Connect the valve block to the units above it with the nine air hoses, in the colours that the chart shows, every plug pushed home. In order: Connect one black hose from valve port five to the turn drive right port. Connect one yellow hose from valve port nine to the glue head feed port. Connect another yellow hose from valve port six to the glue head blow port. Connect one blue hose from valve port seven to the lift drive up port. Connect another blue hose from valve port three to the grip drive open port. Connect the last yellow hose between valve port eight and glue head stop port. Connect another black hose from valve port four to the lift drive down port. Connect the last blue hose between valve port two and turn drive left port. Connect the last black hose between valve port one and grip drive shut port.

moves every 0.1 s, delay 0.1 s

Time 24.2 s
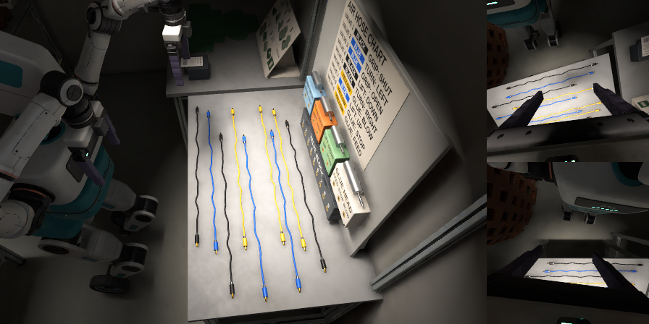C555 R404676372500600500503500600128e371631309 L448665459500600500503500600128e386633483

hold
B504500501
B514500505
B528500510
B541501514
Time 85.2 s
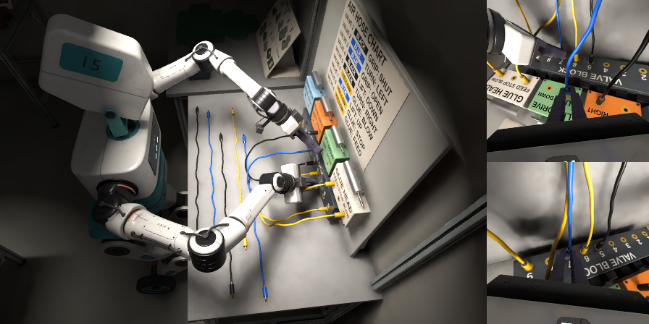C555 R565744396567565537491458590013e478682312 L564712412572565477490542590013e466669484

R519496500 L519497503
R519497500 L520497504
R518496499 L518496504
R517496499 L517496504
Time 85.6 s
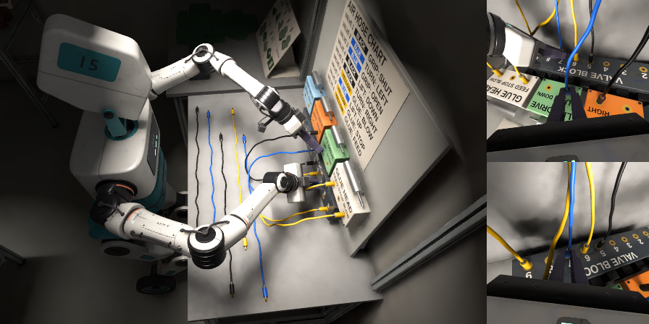C555 R567744396565567537491459591013e479682314 L565712413570567477490541590013e467670482

R511497500 L511498502
R505499500 L506499501
R502500500 L502500501
R499500500 L500500500
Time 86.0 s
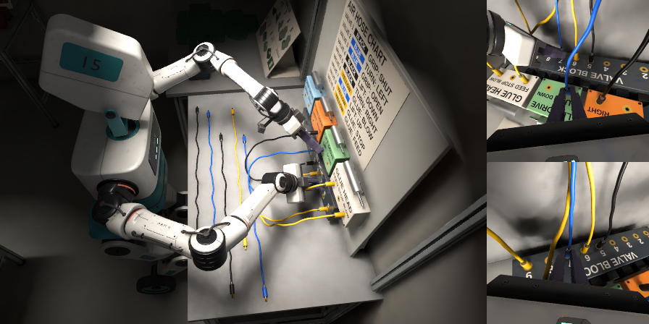C555 R567744396566565537491458590013e479682313 L565712413572566477490542590013e466669483

R499500500 L500500500
hold
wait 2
L499500500
hold
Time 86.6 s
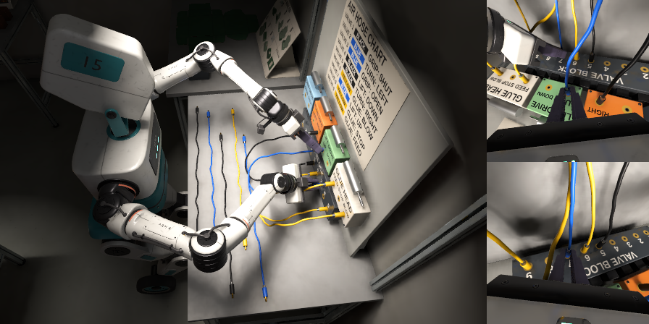C555 R567744396567564537491458590013e478683313 L565712412573565478490542590013e466669484

L498500500
hold
hold
R501500500500500500512 L500500500500500500512
R502500500 L502500500
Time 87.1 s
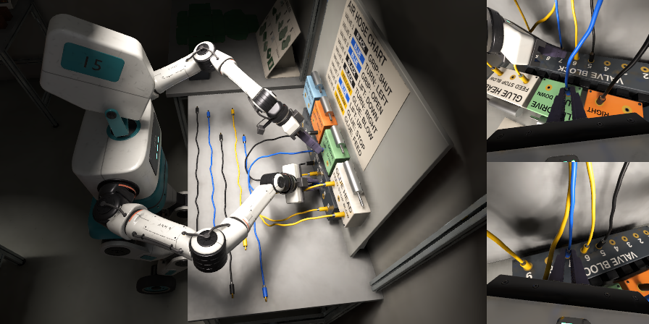C555 R567744396567564537491458590013e478683313 L565712412573564478490542590013e466669484

R503500500
Re500496502
L501500500
hold
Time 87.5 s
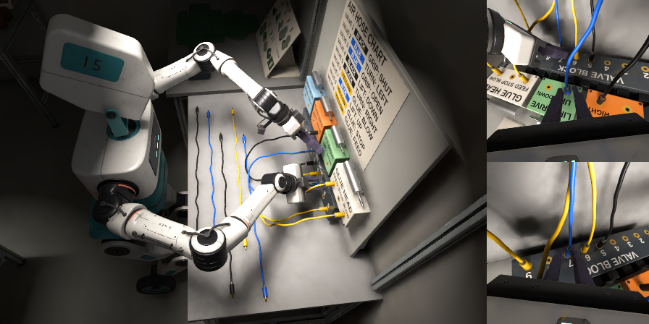C555 R568744396567564537491458590025e478682313 L566712413573564478490542590025e466669484

hold
hold
R496497498 L496497501
R492493496 L491494502
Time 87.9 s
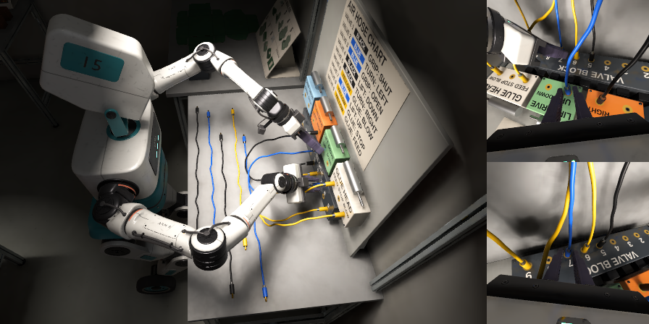C555 R567744396568564537491458590025e478682313 L566712413573564478490542590025e466669483

R487486494 L485490505e492488510
R482479491 L480487508500499500500
R480468490 L476486512500497500500
R481461490500501501500 L475488515500496501500
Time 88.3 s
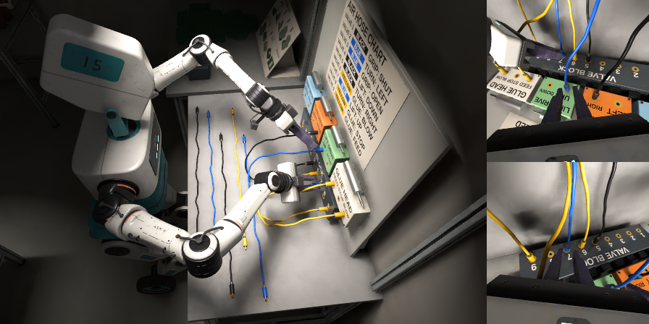C555 R562738394568564537491458590025e475679308 L560708415574564478490542590025e463665488

R485455492500502501500 L479491516500495501500
R489452493500504500500 L483493517500494500500
R492452493500507500500e489475501 L486494517501493500500
R494454491499509501500 L489494518501491501500
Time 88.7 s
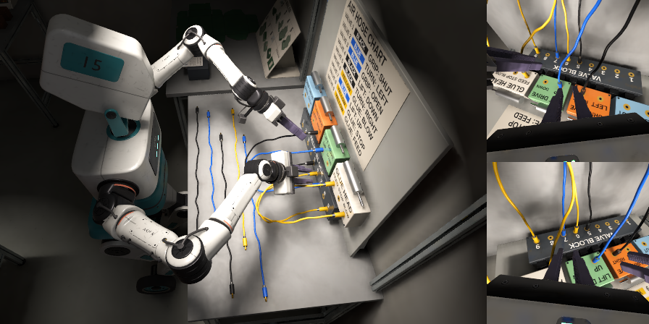C555 R555716389569564534495457590025e469670303 L549703422576564485482543589025e457660495

R496463484498511501500 L492495520502489501500
R498473475497513500500 L495496522503488501500
R500485466496515500500 L497498524504486502500
R501494459495517501500 L498499527504484502500
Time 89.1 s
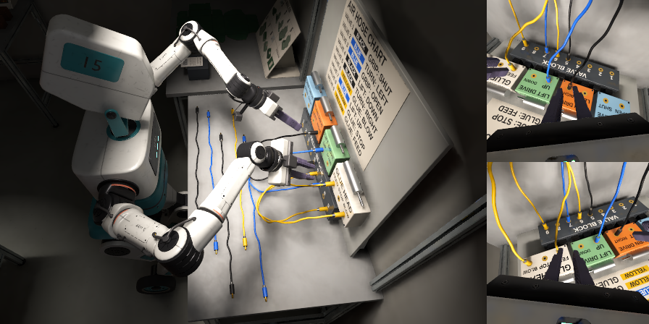C555 R553702381574565519512460591025e465661304 L546701431576565500467539586025e454657495

R502498455495518501500 L497500528504483503500
R502499454495518501500e494492499 L494500528505483503500
R500500454495518502500e495492501 L491500527505483503500
R499500455495518503497e497494502 L489500526505483503497
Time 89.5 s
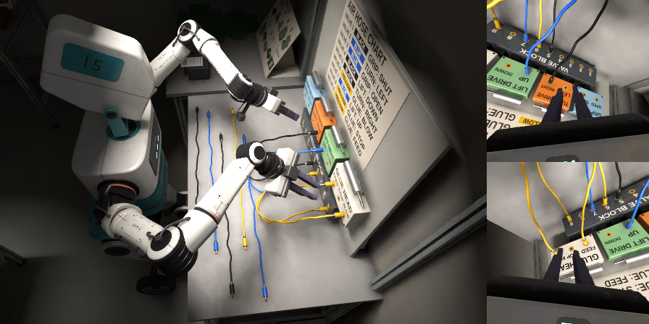C555 R554701361574567494536467587025e462658303 L544701444570567523445532577025e454653491

R496501457495518503500e498495502 L486501524504483504500
R492501458495517503500 L484501522504483504500
R487504459495517503500 L481504521504483504500
R484507460495518504500 L479507519504483504500
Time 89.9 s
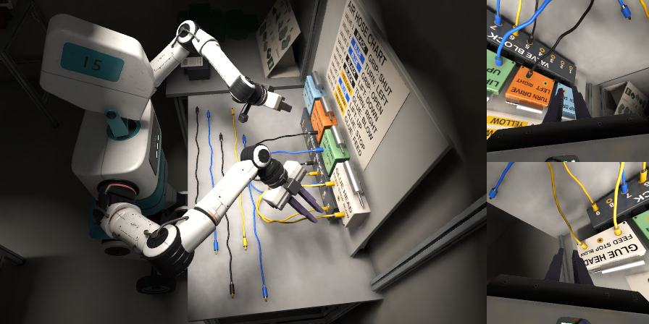C555 R552701342566569471559475577022e461656303 L537701454558569543425525561022e454651486

R481512462496518504500 L477511517504483505500
R478516464496518504500 L475517515503483505500e504500488
R476523465496518505500 L473523512502482505500
R475527468497517505500 L472527510502483505500
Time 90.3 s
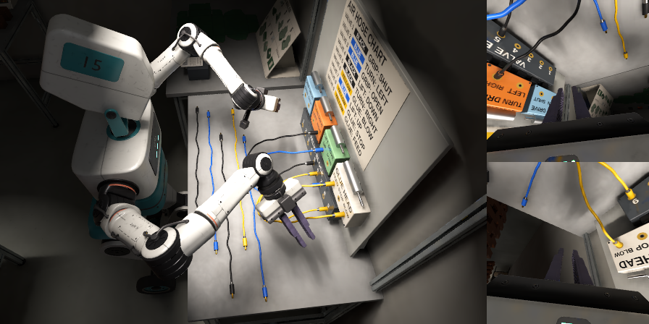C555 R543707325552570450579484559022e460657301 L527707461540570560410517541022e456650482

R473532471497517505500 L471532507502483505500e506503486
R471536474497517505500 L470535504502484505500e507504484
R471539477498517505500 L470538501501484505500e511513488
R471541480499516505500 L471541500500484506500e513519491
